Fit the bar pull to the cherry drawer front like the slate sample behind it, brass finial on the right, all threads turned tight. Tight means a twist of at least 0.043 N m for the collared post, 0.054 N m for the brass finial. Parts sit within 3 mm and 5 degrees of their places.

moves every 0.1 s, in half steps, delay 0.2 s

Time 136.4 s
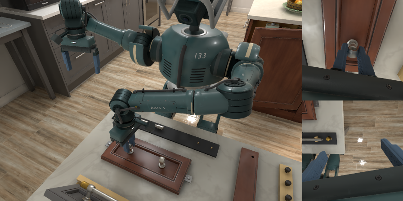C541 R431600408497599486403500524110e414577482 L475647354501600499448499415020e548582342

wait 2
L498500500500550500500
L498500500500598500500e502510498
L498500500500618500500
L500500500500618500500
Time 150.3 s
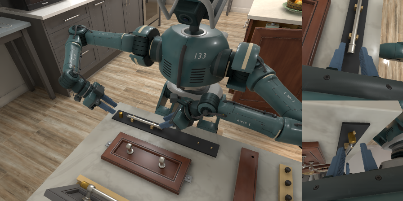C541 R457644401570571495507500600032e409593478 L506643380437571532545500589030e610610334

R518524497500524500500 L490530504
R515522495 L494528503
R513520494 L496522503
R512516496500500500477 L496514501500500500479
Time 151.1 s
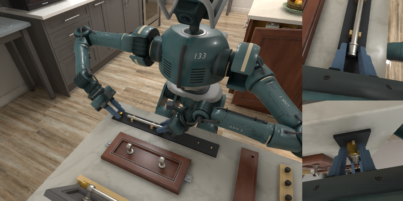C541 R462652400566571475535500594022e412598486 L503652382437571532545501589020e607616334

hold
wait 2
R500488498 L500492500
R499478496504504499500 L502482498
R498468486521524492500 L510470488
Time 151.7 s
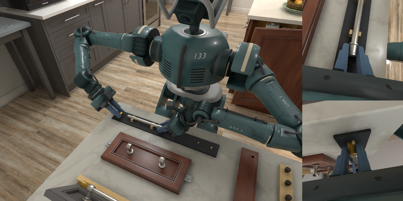C541 R462652400566571475535500594017e412598486 L503653382437571532545501589017e607616334

R498466474540546483500 L524468472
R498468462559566476500 L542470450
R497474456570578472500 L558476434
R496474450576586469500 L568480422
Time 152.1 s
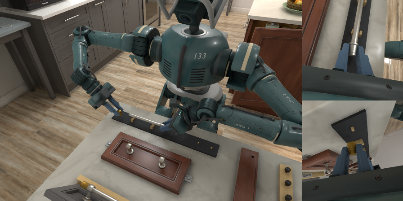C541 R462645397566571474554479582017e411596484 L507647378437571531546501589017e611612335

R496476450576588469500 L570484419
R496478450576588469500e496466450 L570490419
R496482450576588467500e496472454 L570496421
R499490447576588467500e498476450 L570498419
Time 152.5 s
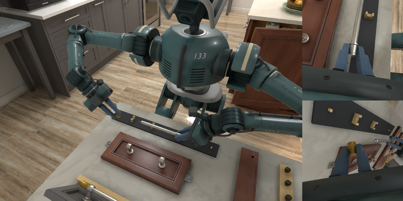C541 R461640386565571473576436515017e409592475 L521643362437571532546500589017e629608343

R502502449575588465500 L570500419
R504508449575588465500e500484449 L568500420
R506512448575588465500 L568500420
R506514448575586465500 L562502423
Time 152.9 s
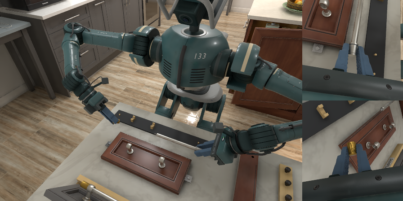C541 R461639376564571471543435437017e409586465 L535643345437571532546500589017e640605352

R506514448571584466500e507486444 L548504425
R508516448566578469500 L520508428
R511520454554564473500 L491514437e468508469
R513518467532538485500e506502463 L480514453e469506471
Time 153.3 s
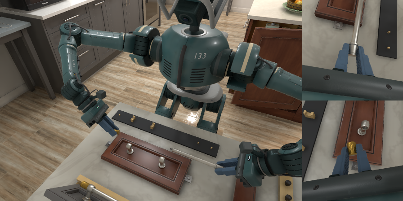C541 R463642365564571469479477405017e410582453 L547644329437571532546500589017e644604355

R515518479513516494500e500516478 L482510466500500502500
R509510492502504498500 L489504484
R504502497
R500500502500500500500
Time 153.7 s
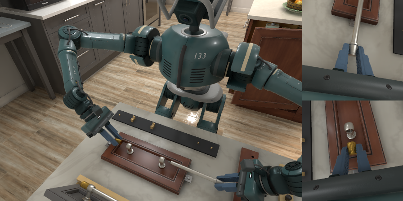C541 R465646358563571469456499410017e411582444 L544646319437571532546500589017e638606349

hold
R500500500
L493498505
L483498509
L476498512
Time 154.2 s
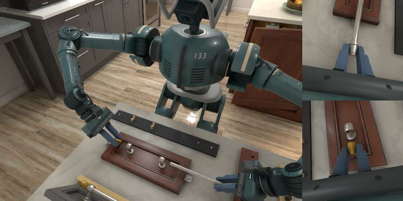C541 R466646358563571469456499410017e411583444 L543646319437571532546500589017e637606349

L470500515
L451500524500498502500
L431500536
L420498542
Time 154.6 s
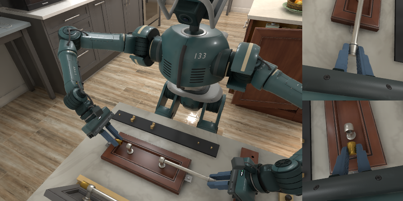C541 R466646358563571469456499410017e411583444 L539646322437571532546500589017e635607348

L416498542e450504468
L419498540
L429498536
L448498527
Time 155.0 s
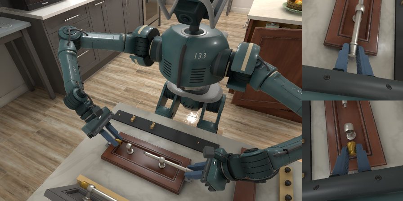C541 R466646358563571469456499410017e411583444 L523646330437571532545500589017e628609342

L464498518508500499500
L478500514539500481500
L482500513573500465500e418506469
L484496513590500457500
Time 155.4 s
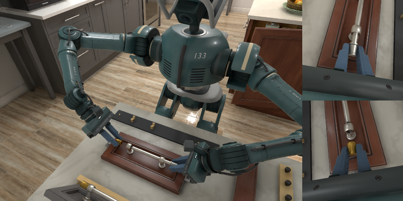C541 R466646358563571469456499410017e411583444 L511646336438570535545495589017e619610338

L484494513594500454500
L488496510584498458500
L493496507571498464500
L496498503543500479500
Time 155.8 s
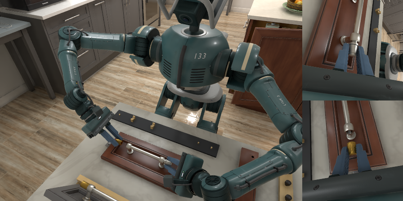C541 R466646358563571469456499410017e411583444 L508646339460551576533431564017e600613332

hold
L498500500502498500500
hold
hold
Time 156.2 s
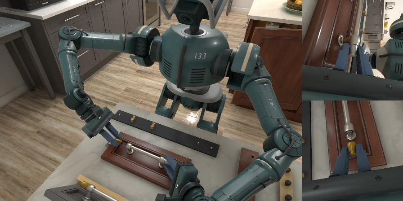C541 R466646358563571469456499410017e411583444 L507645339466534587522412543017e590618332

R504500497
R508500497 L500498500
R511500494
R513502494
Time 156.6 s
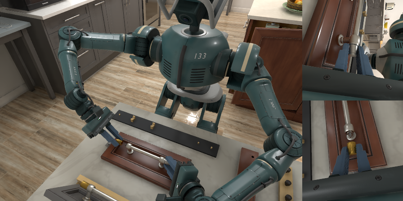C541 R466646358563571469456499410017e411583444 L507645339465534587521412543017e590618332

R515502493
R515500493
R513498494
R511500494
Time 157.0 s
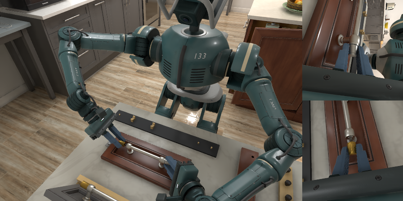C541 R469646356563571469456500410017e412582441 L507645339465535587521413544017e590618332

R506500497
R504500499502500498500
hold
hold
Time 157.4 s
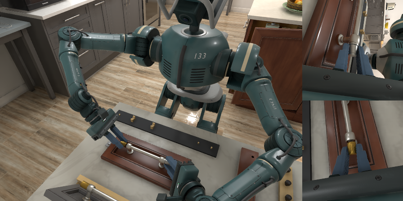C541 R470646356563571469456500410016e412582440 L507645339465535587521413544017e590618332

R502500500532500485500 L498502498457500523500e538476498
R504500501561500467500 L495504497413500547500
R506498501577500461500 L497504494392500557500e605460511
R506498501579502461500 L497504494392500557500
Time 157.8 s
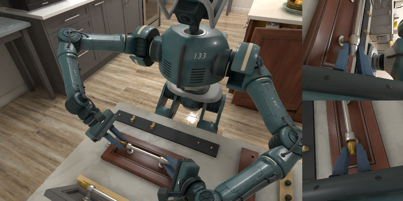C541 R470646356566571475456509411016e413582438 L507645339463542583526419552017e593616332

R504496501579502461500 L497504492393500554500
R504496501573500464500 L497500492399502551500e586488532
R504496499556500472500 L497496496425502539500
R502498500534500482510 L498498498461502521510
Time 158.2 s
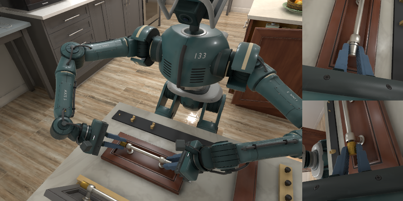C541 R471646356586549514469572437016e419590421 L507646338435571528544505590017e615610336

R500502500481502509500 L498500500519500491509e485514494
R502504498429502536500 L503502504571500462500
R497502496399500551500 L504498510601502449500
R497504494393500554500 L504494510609502447500
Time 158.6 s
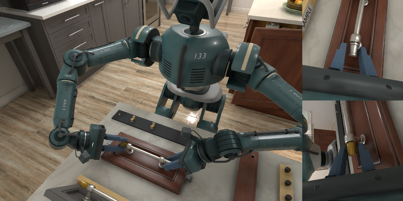C541 R471646356587546516471576441026e422595415 L507646337431570520543518588026e621610338

R497504492392500557500 L503494508611500447500
R497500494393500554483e478462597 L503494506607500448483e398530487
R501496496419500540500 L502496502580500458500
R504494497451500524500e496488535 L502498500549500476500
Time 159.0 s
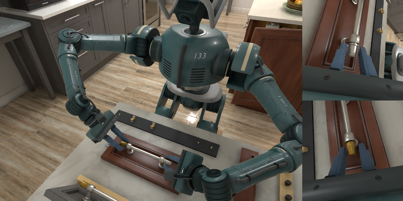C541 R471647355563571468456499410026e413583437 L507645339458555572535436569022e602614332

R502500500500500500500 L502500500500500500500
R500502502549500476500 L500502500451500524500e549478500
R503502504580500458500 L500504498419500540500
R507498505597500449500 L499506496403500549500e593466511
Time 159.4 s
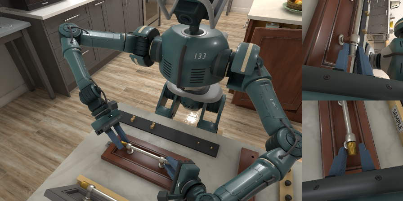C541 R471646355555569453457475413023e411580445 L508645339463542583527419553017e592618332

R507498503605500446500 L499506494395502552500
R507496503609502445500 L501506492391502553500
R504494501601502449493 L499502492397502552500
R504496499573500464500 L499500496427502538500
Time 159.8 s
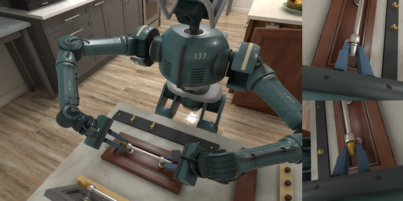C541 R471646356580560502463552423016e416586428 L507646338442571540544486589017e610611334

R502498500530500485510 L500500498470502515510
R500502498468502515500 L500504500532502485509
R498504498418502542500 L501504504583502460500
R495504497393500554500 L501496508609502447500
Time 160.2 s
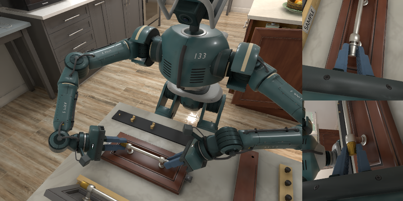C541 R472646356590539522476584451021e423597413 L507646337428568512543530586022e623611339

R495504495388500557500 L502494510612500445500
R495504493390500557500 L501494508612500445500
R497498494397500552483 L503494506603500448483
R502496498427500536500 L502496502571500464500
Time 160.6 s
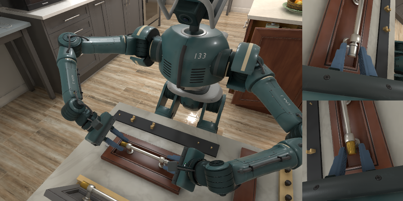C541 R471647355568570477456514411026e414585433 L507646338454561565538448576026e605614333

L502498500530500485500
R502502500526500488500 L500502500474500512500e524484498
R502502502573500464500 L500504498429500536500
R505500503597500449500 L499506496403500549500
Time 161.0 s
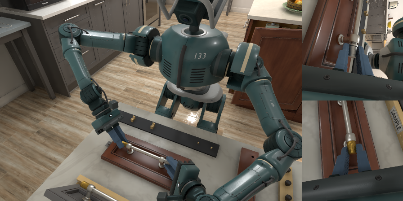C541 R471646355553568449457469415017e411581446 L508645339464539585524416548017e591620332

R507498503606500444500 L501506494393502552500e600472518
R507496503608502443500 L501506492391502553500
R506494501609502445500 L500504490391502553500
R504494499583502460500 L499500494418502542500
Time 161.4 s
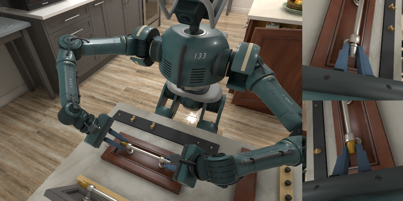C541 R471646356578563498461546420016e415587430 L507646338444570544543480588017e608613334

R504496499545502476510 L499500496453502524510
R502500498487502506500 L502502498513502494509e489514498
R501504496431502536500 L505504503571502464500
R497504496399500551500e452422599 L501500508603502450500
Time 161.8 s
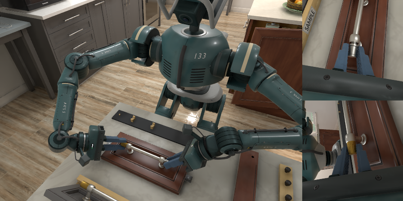C541 R472646356590537522477585452021e423598414 L507646337427567510542533585022e622613340

R495504497390500555500 L502494510611500447500
R495504495390500557500 L501494508612500445500
R495500495392500557483 L501494506610500445483
R499496496418500542500 L501494504582500458500e422522495
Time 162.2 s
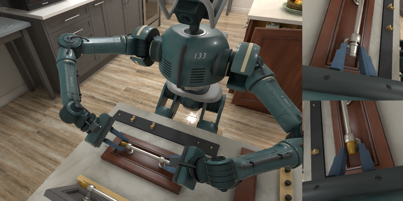C541 R471647356570569482457521412026e414585431 L508646338452563560540455580026e607616334

R504494497453498522500 L502498502545500476500
R504500499509500494500 L502500500490500504500
R502502502560500470500 L502504498440500530500
R505500503593500452500 L501506496406500546500e590468505
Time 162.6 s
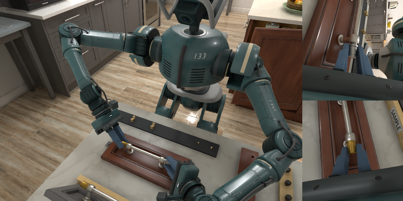C541 R471646355553567448458467415017e411580446 L507645339465537586523414546017e591621332

R507498503606500444500 L501506494395502552500
R507496503610502443500 L501506492390502555500
R507494503609502445500 L500506490390502555500e601488534
R506494501592502454500 L501502494407502548500e583488533
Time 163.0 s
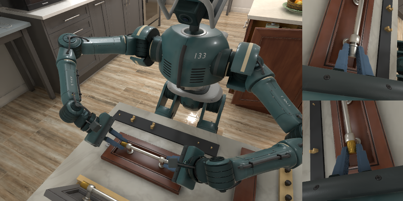C541 R471646356576565495460540418017e414586432 L507646338446569549542472586017e606616334

R504496499560502470500 L501500496438502531500
R504498497530502485500 L502500498470502515500
L502500498489502506500
hold
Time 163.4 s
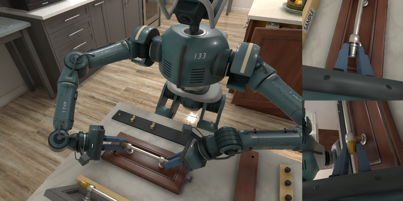C541 R471646357590536523478586454017e423597414 L507646338426567509542534584016e622614340

hold
R504502497457502521510 L504504499543500479510e465520488
R501504496414502545500 L504502501588500457500
R499504494393500554500 L503496508609502447500
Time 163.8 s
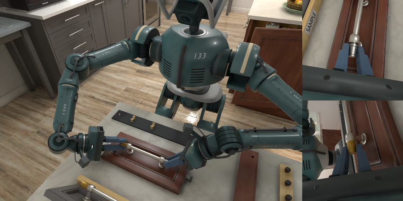C541 R471646357590536523477586454017e424598413 L507646338426567510542534584017e623614340

R495504495390500557500 L501492508610502445500
R495502493390500557500 L502496510610500445500e395518479
R497498494395500554482 L501496506605500448482e403522490
R501494496425498537500 L500494502575500463500
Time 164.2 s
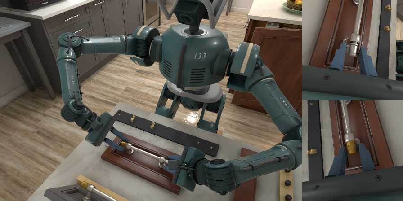C541 R471647356568570479456516412027e414585432 L507646338453561564539450577026e605618334

R504494497462498516500 L500498500536500482500
R500502500520500488500 L502502500479500510500
R501504504569502466500 L502504498431500534500
R505500505595500452500 L501504496403500549500e592472507
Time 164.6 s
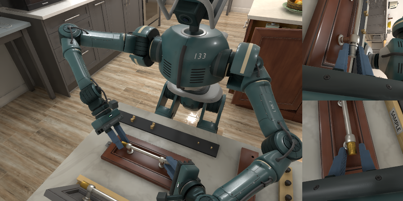C541 R471646355554567449458469415026e411581446 L507645339465538585524416548017e590622333

R507496505605500446500 L499504494393502554500
R507496505608500443500 L499504492390502555500
R507494503608500443500 L499502492390502555500e599488534
R506494501584500458500 L499500496416504544500e574492530
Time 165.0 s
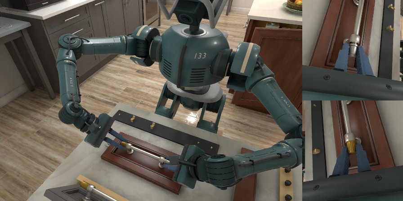C541 R471646356577563497460545420016e414586431 L507646338444570545543478587017e607617335

R504496499552502473510 L500498498448504529510
R504500497492502503500 L502502498506502497509
R502506498435502535500 L502502502565500467500
R495504497397500554500e450422600 L501498506601500449500
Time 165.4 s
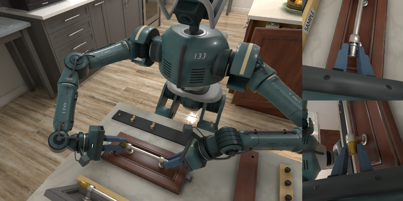C541 R472645356591536523478586454024e423598414 L507646337426567511542533584022e622616340

R493504495390500557500 L502494510610502445500
R493504495390500557500 L503496508612502445500
R495502493390500557483 L503496506610500445482e396524487
R499496494414500543500 L503496504586500457500
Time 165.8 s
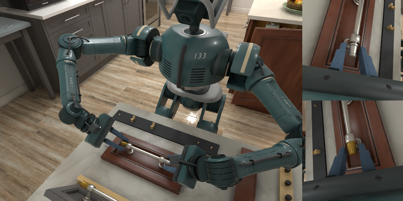C541 R471647356571569484457523413026e415586430 L507645338451564559541456580027e607617334

R504492497447500523500 L502496500551500475500
R502498500504500497500 L500500500496500503500
R502502502556500472500 L500504498442498528500
R505500503590500455500 L499504496408498546500e590468503
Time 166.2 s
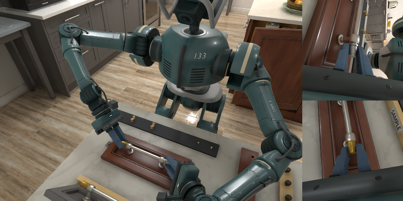C541 R471646355553566447458467416017e411581446 L508645339465537586524414546017e590622333

R507498505605500446500 L499504494397502552500
R507496505610502443500 L499504492391504555500
R507494503608502443500 L499502492391502555500
R506494501593502452500 L499500494407502548500e583492533
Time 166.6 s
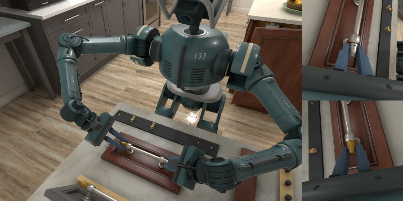C541 R471647356575566493460538417017e414585432 L507646338446568549542471586017e606617334

R504496499563502467500 L499498496439504533500
R504498497513502494510 L502500498489502506510
R501502496451502524500e475454543 L502502502550500473509
R501504496409500548500 L503502506594500454500
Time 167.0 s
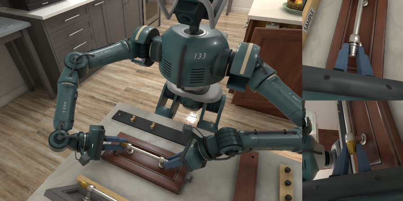C541 R471646357590538523477584452016e423597414 L507646337427567511542532585017e622615340

R495504497391500555500 L502496510609502447500
R493504495388500557500 L501496508612502445500
R493502493388500557500 L501494506612500443500e391520482
R499496494405500548482 L503496504595500452483
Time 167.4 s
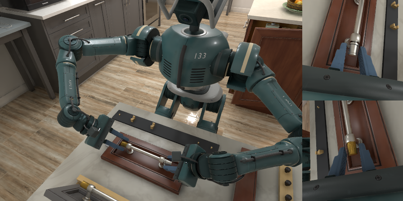C541 R471647356573567488458530414026e415586428 L507646338449566555542463583026e609617335

R503494495436500531500 L502496502562500469500
R502498498485500507500 L502500502513500494500
R500502502543500479500 L500502500457500521500
R503502504582500458500 L500504498417500540500e577470501
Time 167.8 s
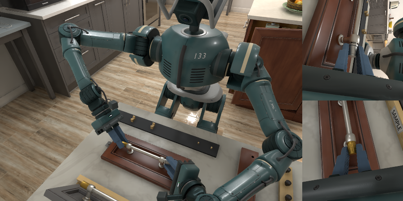C541 R471646355553567447458466416016e411580446 L508645339465537586523414546017e591621333

R505502505603502446500 L501506496397502552500
R507500505609502445500 L501506494391502555500
R507498503612500445500 L501506492388502555500e602484530
R507496503605500448500 L501502492393502552500e595488535
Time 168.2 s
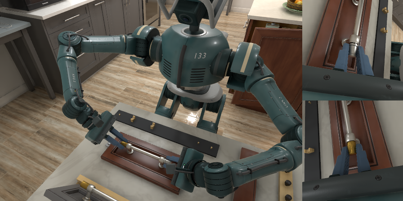C541 R471646356573567488458531415016e413585435 L507645338449566555541463583017e604617334

R504496501573500464500 L501500496425504539500e561496528
R504498501532500485510 L502500498466502518510
R502502500468502515500 L502504500530500485509
R500504498418502542500 L503502504580500458500
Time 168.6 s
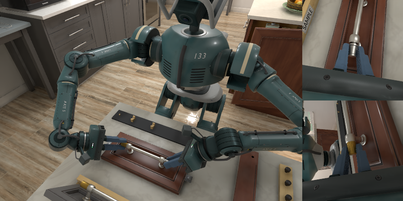C541 R471646356589539522476583450016e423596414 L507646338428568513543529586017e621615340

R495502495393500554500 L501494508605502448500
R495502493390498557500e460442610 L503494508611502447500e398512470
R495504493390500557500e469458607 L503496506610500445500e395518479
R497500494397500552483 L503494504603500448483
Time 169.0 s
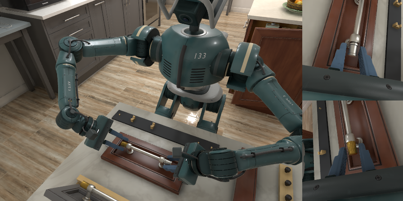C541 R471646356575566491458536416026e416587427 L507646338447568551543469585026e610616335

R502494498427500535500 L500496502573500464500
L502498500532500485500
R502502500526500488500 L502502500474500512500
R502504502571500464500 L500504498429500536500e571470500
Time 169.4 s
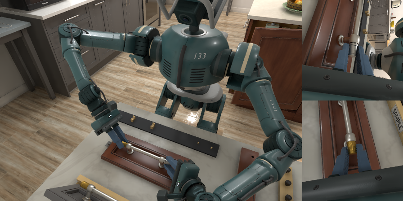C541 R471646355554567448458468415017e411580445 L507645339465538586524415547017e591621333

R505502503597500449500 L501506496403500549500
R505500505609500445500 L501504494393502554500
R507498505612502445500 L501504492390502555500
R507496503610502445500 L501504492390502555500e595488535
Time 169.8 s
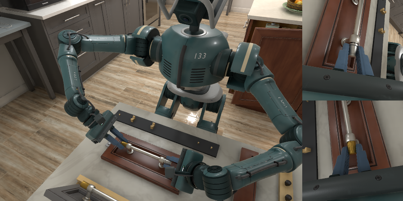C541 R471646356571568484458524413016e413584436 L507646339450564558540457581017e602617333

R504496501584500458500 L501500494416504542500
R504498499549500476500 L502498498449504525500
R504498499522502488500 L502498500476502512500
hold
